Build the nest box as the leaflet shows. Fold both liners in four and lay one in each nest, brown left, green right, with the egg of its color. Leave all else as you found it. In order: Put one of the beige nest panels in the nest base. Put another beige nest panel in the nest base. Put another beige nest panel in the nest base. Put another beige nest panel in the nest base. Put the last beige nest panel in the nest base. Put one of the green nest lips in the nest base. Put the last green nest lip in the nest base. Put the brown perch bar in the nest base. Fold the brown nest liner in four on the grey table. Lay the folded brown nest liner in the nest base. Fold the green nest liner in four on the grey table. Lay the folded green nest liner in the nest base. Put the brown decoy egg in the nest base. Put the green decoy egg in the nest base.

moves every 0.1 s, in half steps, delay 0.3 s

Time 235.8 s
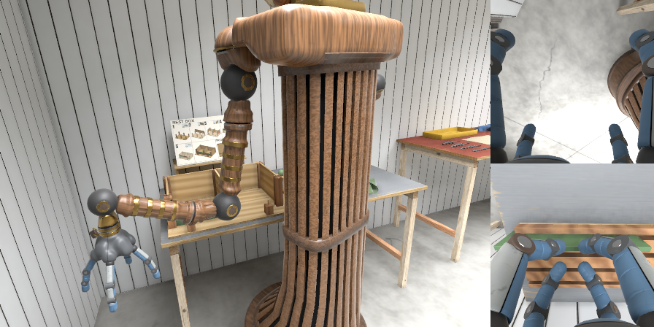C517 R690644726500600500411500546033t500473679i526500679m500527679r473500679e675520637 L386653435500600500480500598196t500610679i610500679m500390679r390500679e473614482

R499510498
R499510498500500500500
R499508498
R499508498
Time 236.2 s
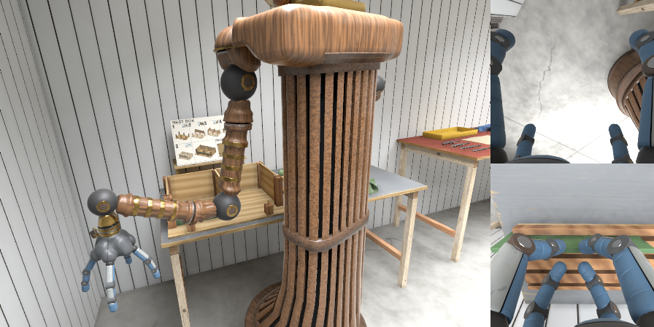C517 R690646726500600500411500546033t500473679i526500679m500527679r473500679e674522637 L386653435500600500480500598196t500610679i610500679m500390679r390500679e473614482

R499508498
R499508498
R499508498
R499508498
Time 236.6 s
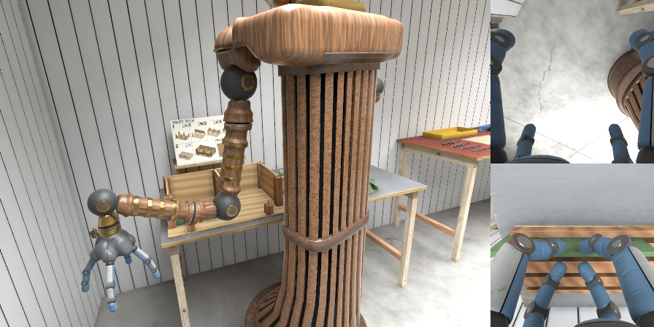C517 R690649726500600500411500546033t500473679i526500679m500527679r473500679e673524638 L386653435500600500480500598196t500610679i610500679m500390679r390500679e473614482

R499508498
R498508496
R498508496
R501508497
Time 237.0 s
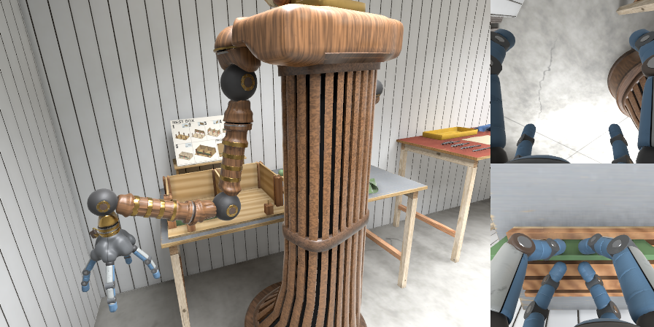C517 R690651726500600500411500546033t500473679i526500679m500527679r473500679e672526638 L386653435500600500480500598196t500610679i610500679m500390679r390500679e473614482

R501506497
hold
hold
Ri499500500
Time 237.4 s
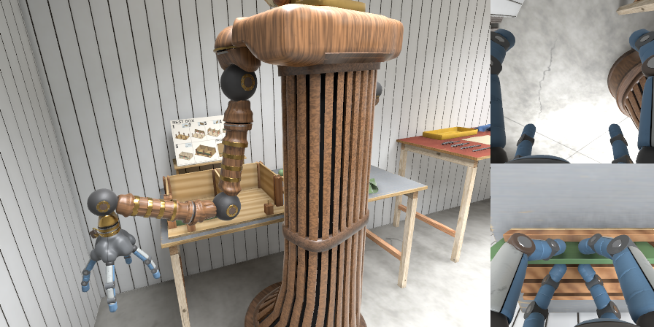C517 R690653726500600500411500546033t500473679i526500679m500527679r473500679e671529639 L386653435500600500480500598196t500610679i610500679m500390679r390500679e473614482

Rt500505500i495500500m500496500r505500500
hold
R499498498t500505500i494500500m500495500r505500500
Rt500505500i494500500m500495500r505500500
Rt500505500i494500500m500495500r505500500
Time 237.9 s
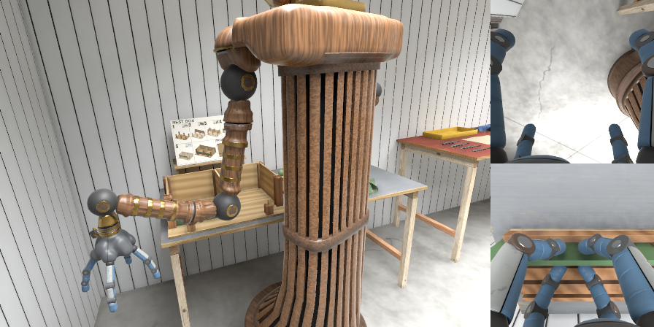C517 R690654726500600500411500546031t500475679i525500679m500526679r474500679e671529639 L386653435500600500480500598196t500610679i610500679m500390679r390500679e473614482

Rt500505500i494500500m500495500r506500500
Rt500500499i499500499m500497500r501500499
Rt500511493i481501488m500482489r518499489
Rt500523485i466501475m501468477r533499476
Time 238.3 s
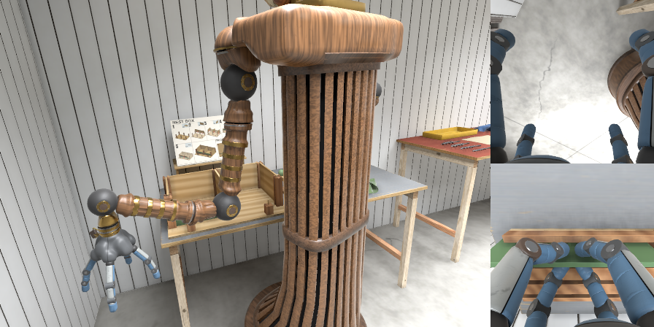C517 R690654726500600500411500546019t500481679i518500680m500520679r480500679e671529639 L386653435500600500480500598196t500610679i610500679m500390679r390500679e473614482

Rt500529480i459502467m502460468r541498468
Ri464505471m505464471r538495470
Ri466505473
Rt500525482i466506473r537493471
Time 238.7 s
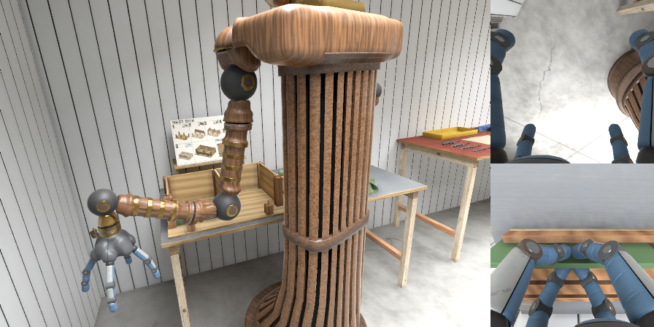C517 R690654726500600500411500546010t500485677i512497676m497515677r485503677e671529639 L386653435500600500480500598196t500610679i610500679m500390679r390500679e473614482

Rm506464471
hold
Ri466507473r537492471
hold
R499494498
R499492498i467508473m507464471r537490470
R499486498e501488502
R498478496e505482502
R499470498t499526481i467510473m508464471r537489470e507478497
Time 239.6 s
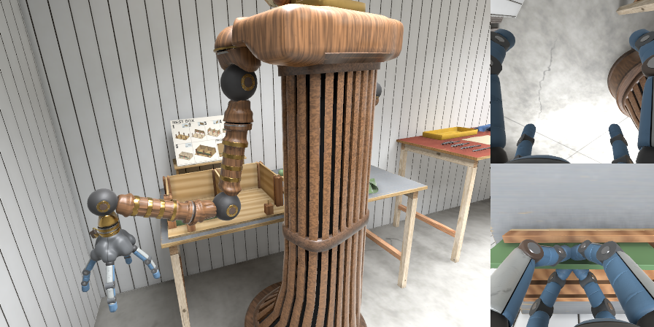C517 R690654726500600500412500547008t500486676i511497676m497514676r486504676e671529639 L386653435500600500480500598196t500610679i610500679m500390679r390500679e473614482

R501466497e509478496
R501460497e511476495
R498458496t499526481i467511474m509464471r537488470e512472493
R496448495e514462492
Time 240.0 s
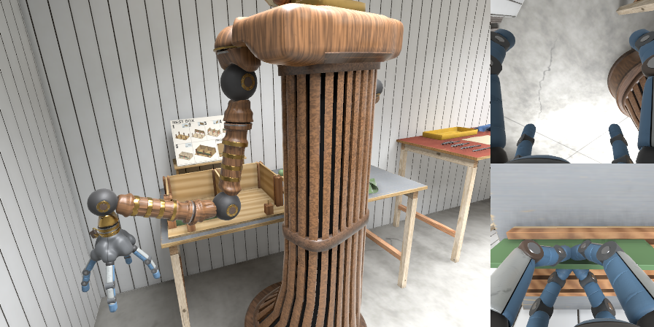C517 R689649726500600500412500547008t500486676i511497676m497514676r486504676e672525638 L386653435500600500480500598196t500610679i610500679m500390679r390500679e473614482

R494436492t499526481i467512473r537487470e518452486
R493426490t499526481r537486470e519446483
R493424490t499526481i467513473e516446482
R493422490t499526481m509464470r537485469e513446486
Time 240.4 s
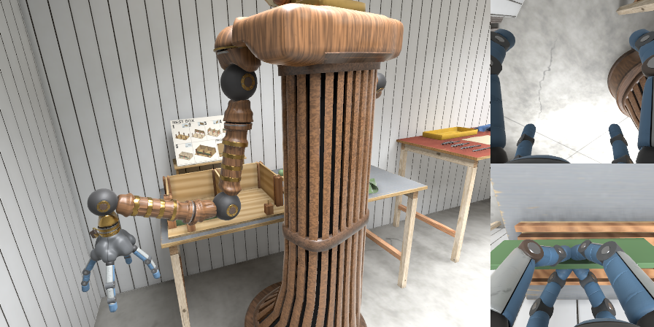C517 R689640726500600500411500546008t500486676i511497676m497514676r486504676e675518636 L386653435500600500480500598196t500610679i610500679m500390679r390500679e473614482

R492424491t498526481m510464470e510448487
R492424491t498526481i467514474r537484470e510450483
R492424491t498526481e507452486
R494426492t498526481e503450488
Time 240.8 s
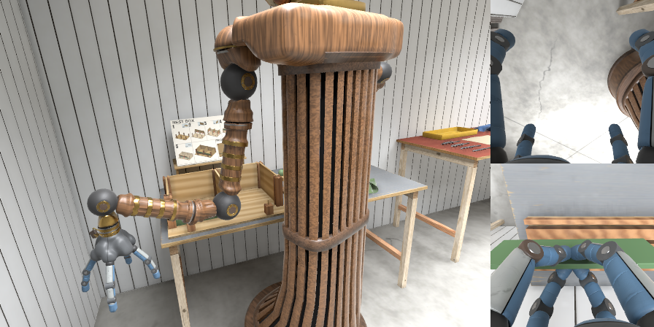C517 R687623724500600500411500546008t500486676i511497676m497514676r486504676e679505632 L386653435500600500480500598196t500610679i610500679m500390679r390500679e473614482

R494434492t498526481i467515473r537483469
R495450493t498526481m511464470
R498472494t498526481i467516473r537482469
R498488496t498526481
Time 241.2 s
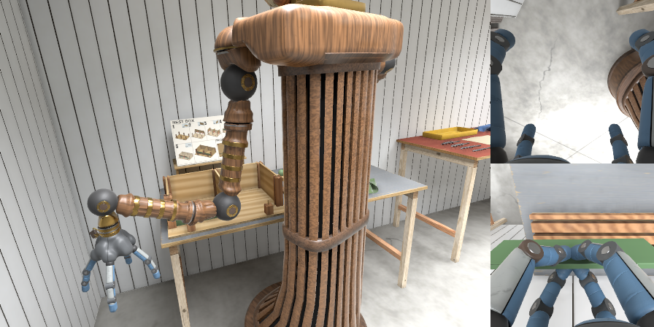C517 R686608723500600500411500546008t500486676i511497676m497514676r486503676e681493629 L386653435500600500480500598196t500610679i610500679m500390679r390500679e473614482

Rt498526481i467517473r537481469
Rt498526481
Rt498526481m512464470
Rt498526481i467518473r537480469
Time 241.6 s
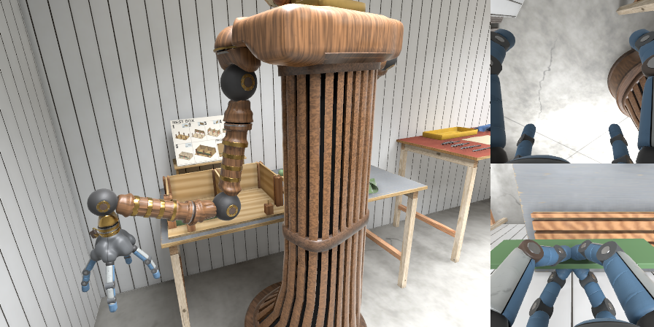C517 R686603722500600500411500546008t500486676i511497676m497514676r486503676e682489627 L386653435500600500480500598196t500610679i610500679m500390679r390500679e473614482

R498496496t498526481
R496496495t498526481i467519473r537479469
R488496492t498526480m513464470
R479496487t497526480
R463496479t497526480i467520473r537478468e500480496
R447496472t497526481e501474491
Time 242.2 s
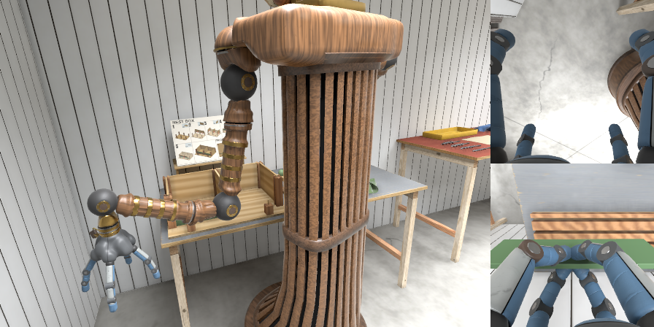C517 R685603722500600500411500546008t500486676i511497676m497514676r486503676e682489627 L386653435500600500480500598196t500610679i610500679m500390679r390500679e473614482

R431494464t497526481e500468489
R417496459t497526481i467521473m514464470e498466490
R410496456t497526481e496470495
R406496453t497526481e494470496
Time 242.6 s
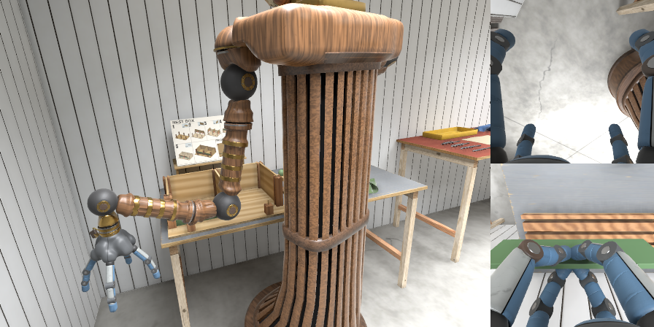C517 R675603717500600500411500546008t500486676i511497676m497514676r486503676e682485625 L386653435500600500480500598196t500610679i610500679m500390679r390500679e473614482

R404496452t497526480e490468502
R404496452t497526480i467522472e486470508
R404496454t497526480m515463469e485474511
R404496454t497526480e482476514
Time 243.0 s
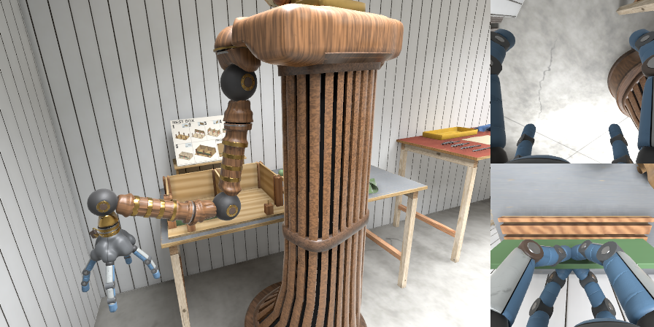C517 R656602708500600500411500547008t500486676i511497676m497514676r486503676e681477623 L386653435500600500480500598196t500610679i610500679m500390679r390500679e473614482

R404496452t497526480e480478519
R404496452t497526480e477480523
R404496452t497526480e474484526
R404496452t497526480e473486529
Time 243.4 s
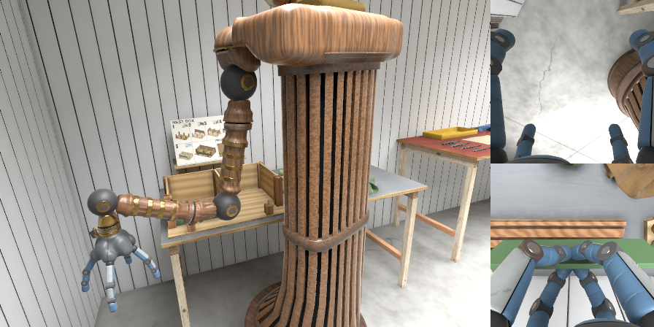C517 R634602698500600501411500546008t500486676i511497676m497514676r486503676e678470625 L386653435500600500480500598196t500610679i610500679m500390679r390500679e473614482

R404496454t497526480m516463469e485510526
R404498454t497526480e492528527
R404498454t496526481
R404496454t496526480
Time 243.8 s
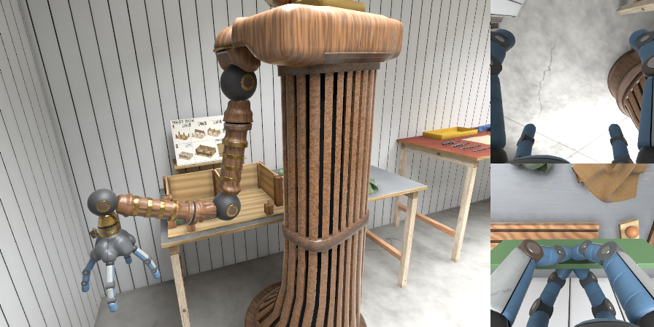C517 R613602688500600501411500546008t500486676i511497676m497514676r486503676e672466631 L386653435500600500480500598196t500610679i610500679m500390679r390500679e473614482

R404498452t496526480
R404498452t496526480e468532548
R404496454t496526480m517463468e470546547
R406496453t496526480e457538553
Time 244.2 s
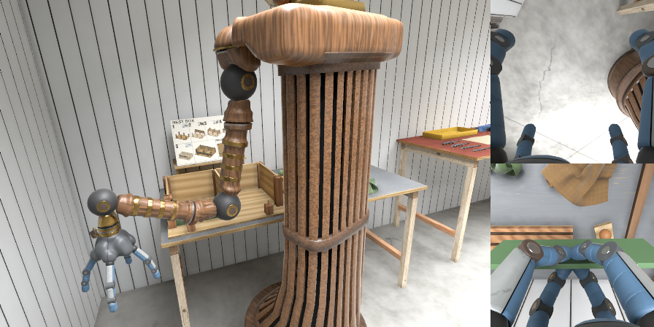C517 R592602678500600500411500546008t500486676i511497676m498514676r486503676e668470639 L386653435500600500480500598196t500610679i610500679m500390679r390500679e473614482

R406498453t496526480e440524558
R406498453t496526480
R430498462t496526480
R469496483t496526480
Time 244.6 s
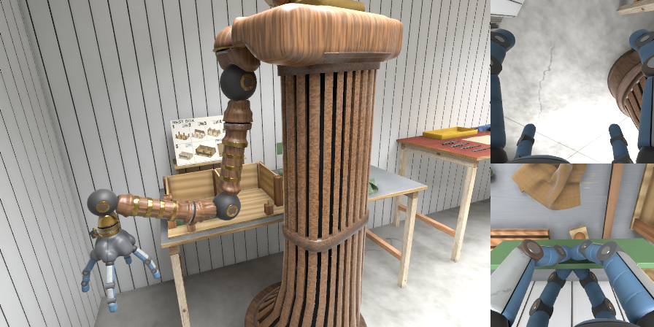C517 R570601668500600500411500547008t500486676i511497676m498514676r486503676e660477650 L386653435500600500480500598196t500610679i610500679m500390679r390500679e473614482

Rt496526480m518463468
Rt496527480
Rt496527480
Rt496527480
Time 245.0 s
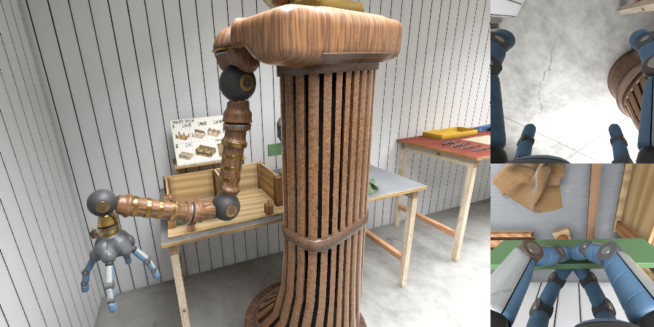C517 R558601663500600500411500546008t500486676i511497676m498514676r486503676e649480659 L386653435500600500480500598196t500610679i610500679m500390679r390500679e473614482

Rt496527480
R500500500t496527480r536477469
Rt496527480
Rt496527480m519463468
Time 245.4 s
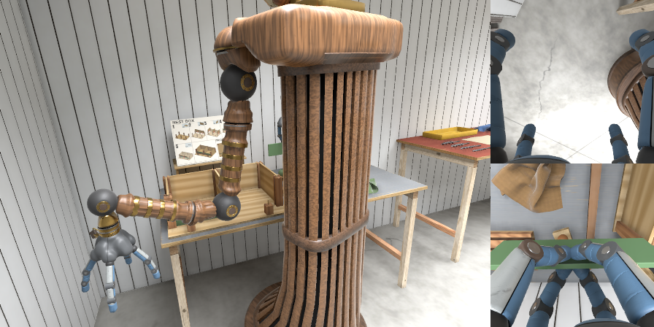C517 R559601663499600500411500546008t500486676i511497676m498514676r486503676e650480658 L386653435500600500480500598196t500610679i610500679m500390679r390500679e473614482

Rt496527480
Rt496527480
R492498492t495527480
R458498472t495527480
R424498454t495527480e425518549
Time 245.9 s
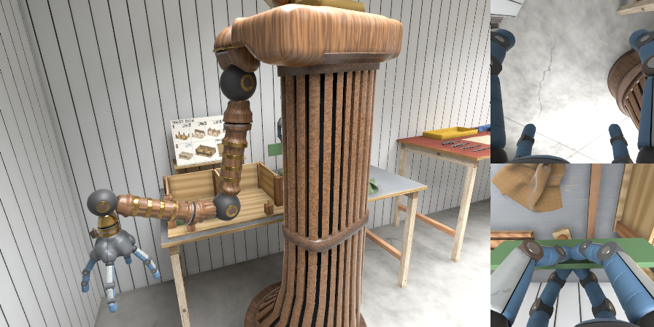C517 R559602663499600500411500546008t500486676i511497676m498514676r486503676e650480658 L386653435500600500480500598196t500610679i610500679m500390679r390500679e473614482

R410498442t495527480e410522555
R414498436t495527480e406524551
R418498430t495527480m520463467e404528545
R420498430t495527480e398526541
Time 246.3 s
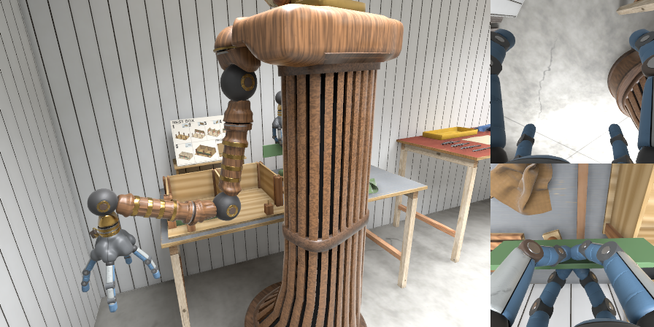C517 R547602656500600500411500546008t500486676i511497676m498514676r486503676e642482664 L386653435500600500480500598196t500610679i610500679m500390679r390500679e473614482

R422500429t495527480e394528536
R424500428t495527480e389530530
R423500426t495527480e386530524
R426498427t495527480
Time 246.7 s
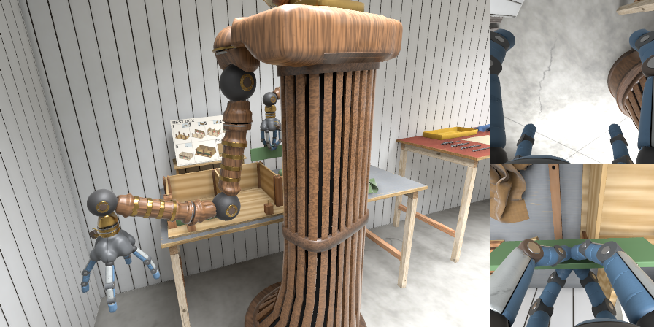C517 R529602642500600500411500547008t500486676i511497676m498514676r486503676e621488674 L386653435500600500480500598196t500610679i610500679m500390679r390500679e473614482

R431498425t495527479
R440500419t495527479e388532502
R452502412501502502500t495527479e387526496
R463502407t495527480
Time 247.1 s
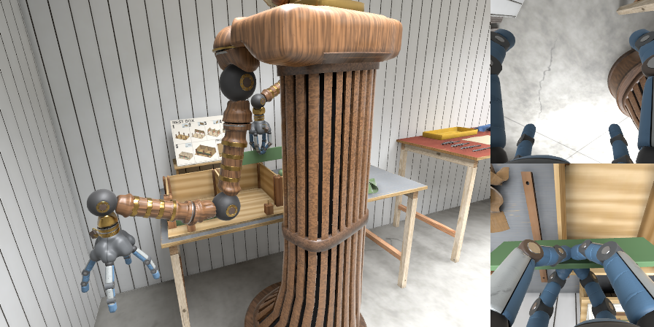C517 R512602626500600500411500547008t500486676i511497676m498514676r486503676e596494680 L386653435500600500480500598196t500610679i610500679m500390679r390500679e473614482

R475502406501502502500t495527480
R484504407501504502500t495527479
R490506411t495527479e413530480
R495506422498502501500t495527479e422526474
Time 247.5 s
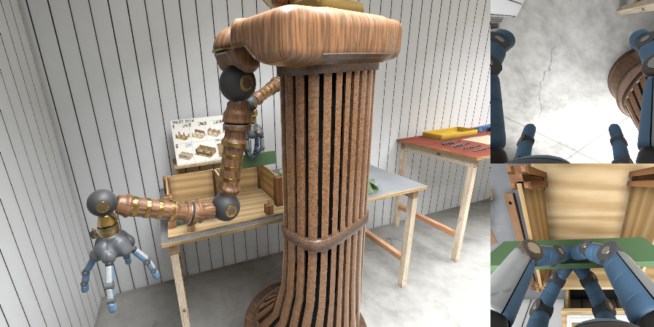C517 R502603606500600501412499548008t500486676i511497676m498514676r486503676e571500680 L386653435500600500480500598196t500610679i610500679m500390679r390500679e473615482

R498508438t495527479e439522478
R500512450499502503500t495527479m520463467
R504510464t495527479
R504508474t495527479
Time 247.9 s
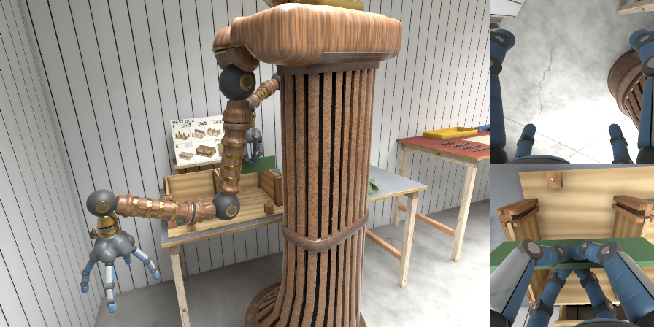C517 R499604588499600501413499550008t500486676i511497676m498514676r486503676e551507675 L386653435500600500480500598196t500610679i610500679m500390679r390500679e473614482

R505506485t495527479
R502504490t495527479
R502502495t495527479
Rt495527479
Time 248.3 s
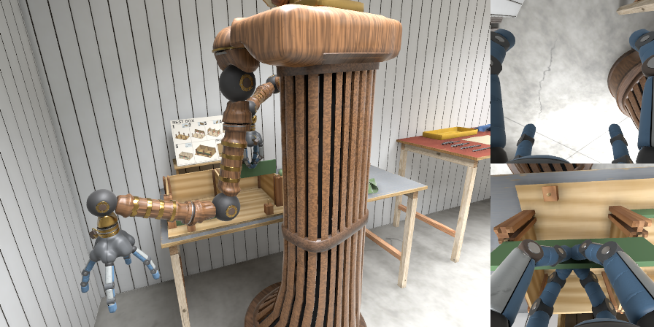C517 R499607580498600501414498550008t500486676i511497676m498514676r486503676e542512671 L386653435500600500480500598196t500610679i610500679m500390679r390500679e473615482

Rt495527479
Rt495527479
Rt495527479
R504498498502500499500t495527480
Rt495527479
Rt494527479
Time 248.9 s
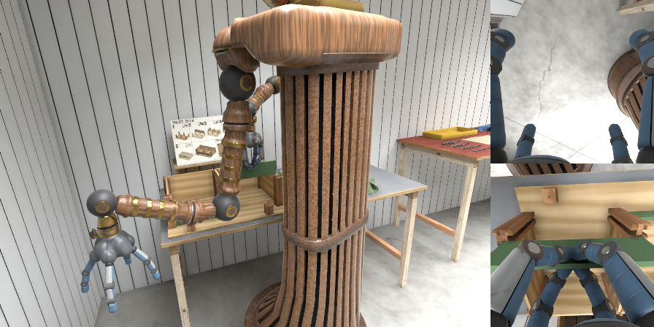C517 R499608580498600501414498550008t500486676i511497676m498514676r486503676e542513671 L386653435500600500480500598196t500610679i610500679m500390679r390500679e473615482

Rt494527479
Rt494527479
R504498500t494527479
R506498500t494527479
Rt494527479
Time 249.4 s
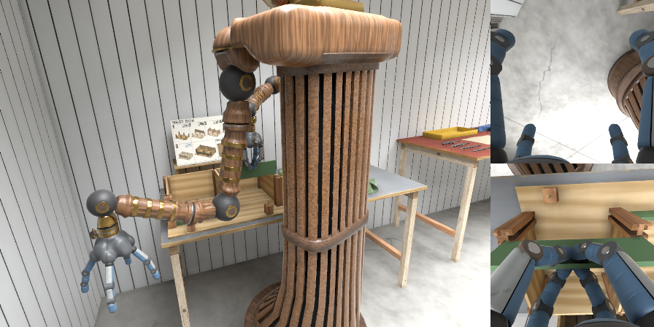C517 R499607580499600502414498550008t500486676i511497676m498514676r486503676e541513671 L386653435500600500480500598196t500610679i610500679m500390679r390500679e473615482

Rt494527479
Rt494527479
Rt494527479
Rt494527479
R504500500t494527479
R504502498t494527479
R502504499t494527479
R502506499499500498500t494527479
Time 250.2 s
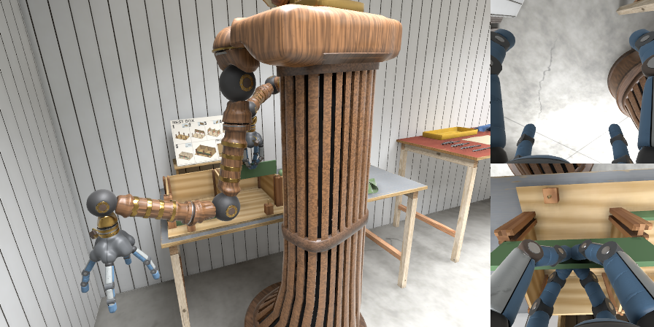C517 R499607580499600502414498550008t500486676i511497676m498514676r486503676e541513671 L386653435500600500480500598196t500610679i610500679m500390679r390500679e473615482

R503508497t494527479
R503510497t494527479
R502508499t494527479
R502504499t494527479
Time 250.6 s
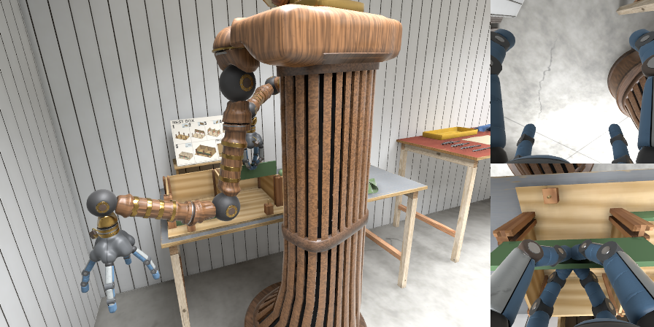C517 R499609579499600501414499550008t500486676i511497676m498514676r486503676e541514671 L386653435500600500480500598196t500610679i610500679m500390679r390500679e473615482

Rt494527479
Rt494527479
Rt494527479
Rt494527479
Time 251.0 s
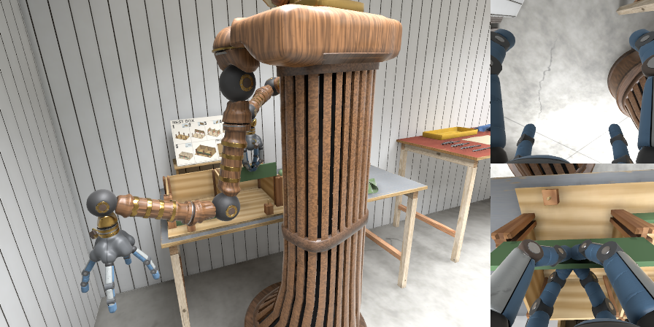C517 R499611579500600501414499550008t500486676i511497676m498514676r486503676e541515670 L386653435500600500480500598196t500610679i610500679m500390679r390500679e473615482

Rt494527479
Rt494527479m520462467
R504500498t494527479
R504502498t494527479
R504504498t494527479
R502506499t494527479
R502506499t494528479
R504506500t494528479
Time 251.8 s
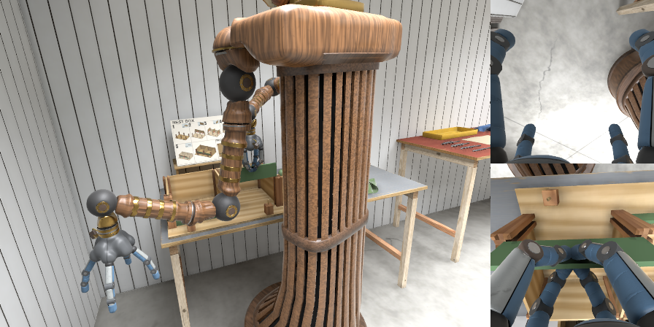C517 R499611579500600501414499550008t500486676i511497676m498514676r486503676e540515670 L386653435500600500480500598196t500610679i610500679m500390679r390500679e473615482

R504508500t494528479
R504508500t494528479
R502506499t494528479
R502506499t494528479
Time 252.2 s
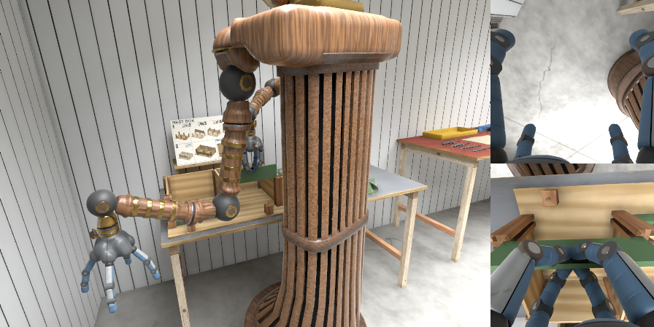C517 R499613579500600501414499550008t500487676i511497676m498514676r486503676e540517670 L386653435500600500480500598196t500610679i610500679m500390679r390500679e473615482

R502508499t493528479
R503508501t493528479
R504506500t493528479e497496497
R504506498t493528479e497500497
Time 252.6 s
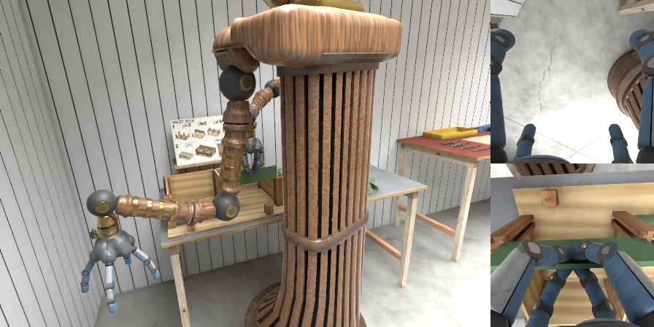C517 R499615579500600501414499550008t500487676i511497676m498514676r486503676e540518670 L386653435500600500480500598196t500610679i610500679m500390679r390500679e473615482

R502506499t493528479e497500497
Rt493528479e500500500
R503500501t493528479
Rt493528479
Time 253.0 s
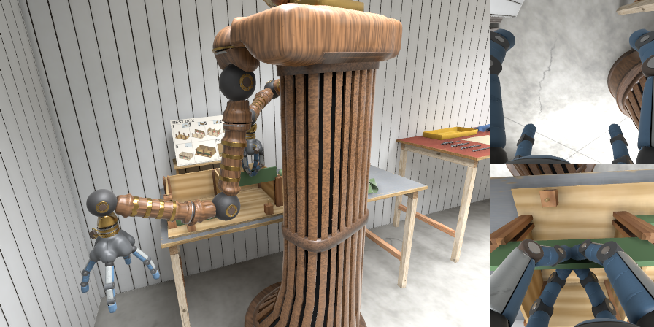C517 R499617579500600501414499550008t500487676i511497676m498514676r486503676e540519670 L386653435500600500480500598196t500610679i610500679m500390679r390500679e473614482

R504500498t493528479
Rt493528479
Rt493528479
R502500499t493528479
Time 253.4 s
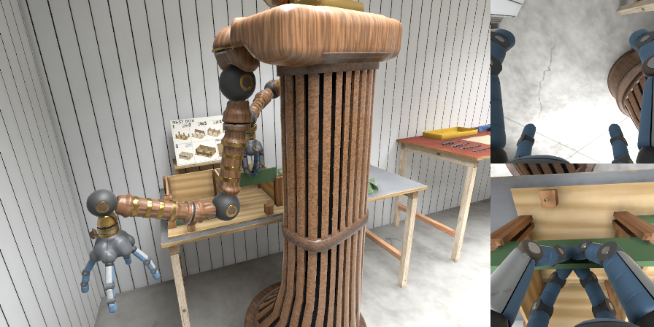C517 R499617579500600501414499550008t500487676i511497676m498514676r486503676e540519670 L386653435500600500480500598196t500610679i610500679m500390679r390500679e473614482

R502504499t493528479
R503508501t493528478
R504508500t493528478
R504508498t493528479
R504510498t493528479
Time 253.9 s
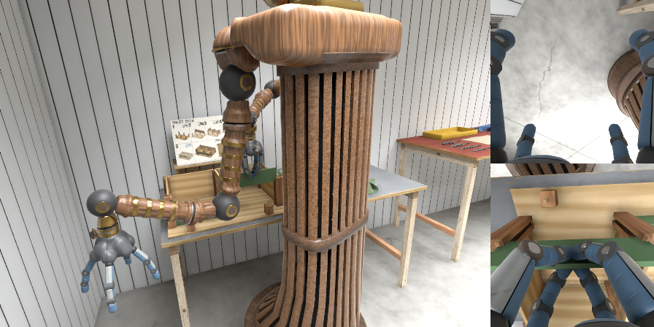C517 R499618579500600501414499550008t500487676i511497676m498514676r486503676e540519669 L386653435500600500480500598196t500610679i610500679m500390679r390500679e473614482

R502510499t493528479
R503510501t493528478
R503510501t493528478
R504510500t493528479
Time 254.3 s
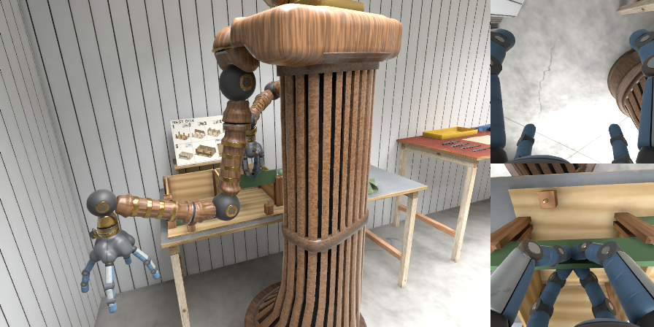C517 R499620579500600501414499550008t500487676i511497676m498514676r486503676e540521669 L386653435500600500480500598196t500610679i610500679m500390679r390500679e473614482

R504510498t493528479
R502510499t493528478
R502510499t493528478
R503508501t493528478
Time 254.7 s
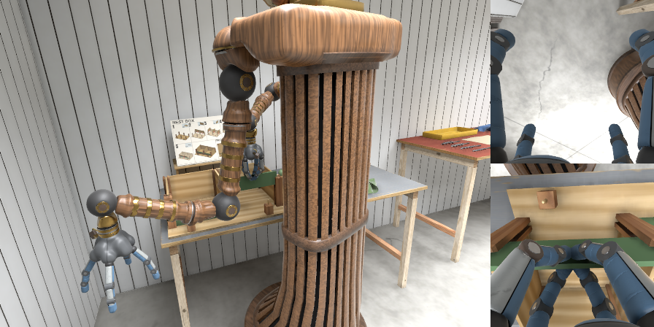C517 R499623579500600501414499550008t500487676i511497676m498514676r486503676e540523669 L386653435500600500480500598196t500610679i610500679m500390679r390500679e473614482

R504508500t493528479
R504510498t493528479
R502510499t493528478
R502510499t493528478
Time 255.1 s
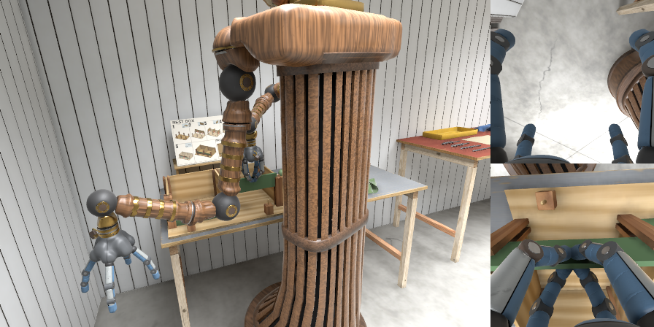C517 R499625579500600501414499550008t500487676i511497676m498514676r486503676e540525669 L386653435500600500480500598196t500610679i610500679m500390679r390500679e473614482

R502510499t493528478
R504510498t493528478
R504510500t493528478e494498496
R503510501t493528478e494498496
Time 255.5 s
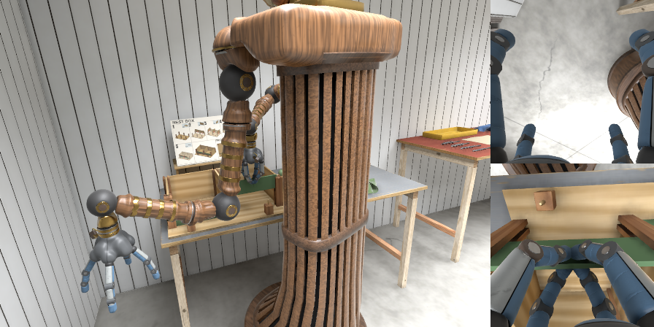C517 R499628579500600501414499550008t500487676i511497676m498514676r486503676e541526668 L386653435500600500480500598196t500610679i610500679m500390679r390500679e473614482

R502508499t493528478e499504498
R502508499t493528478
R503510501t493528478
R504510500t493528478
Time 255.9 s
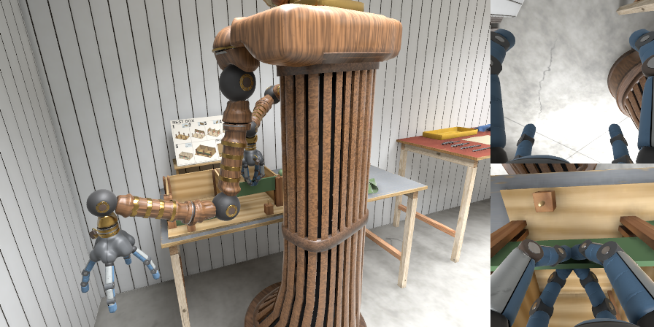C517 R499630579500600501414499550008t500487676i511497676m498514676r487503676e540527668 L386653435500600500480500598196t500610679i610500679m500390679r390500679e473614482

R504510500t493528478
R502510499t493528478
R502510499t493528478
R502508499t493528478
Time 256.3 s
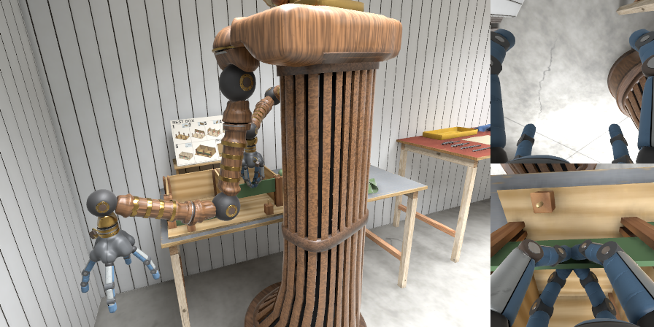C517 R499633579500600501414499550008t500487676i511497676m498514676r487503676e540529668 L386653435500600500480500598196t500610679i610500679m500390679r390500679e473614482

R503508501t493528478
R503510501t493528478
R504510498t493528478i466522471
R504510498t493528478
